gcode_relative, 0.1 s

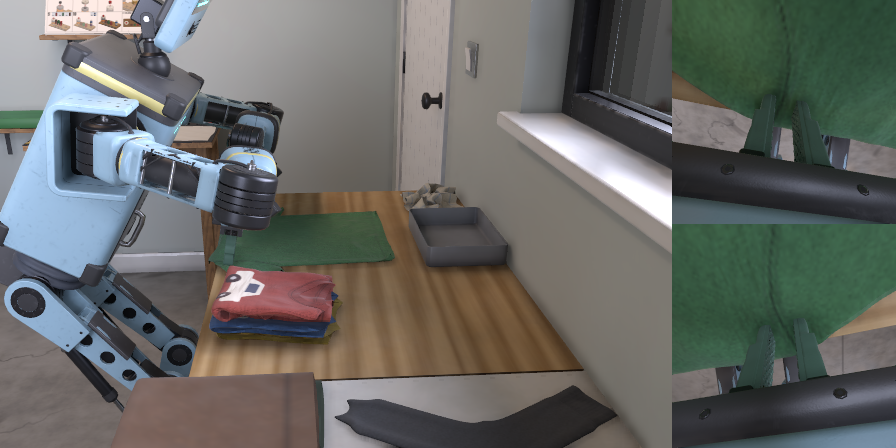R 277 -137 16, -17 0 -98, -2 -100 0, 20. L 277 113 17, -17 1 -98, -1 -100 -1, 18. Base. Camera 420 -1474 602, 7 93 -36, 100 -7 0

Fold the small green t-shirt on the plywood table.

T2 G91 G1 X0.0 Y0.0 Z0.0 A0.0 B0.0 C0.0 S20.5
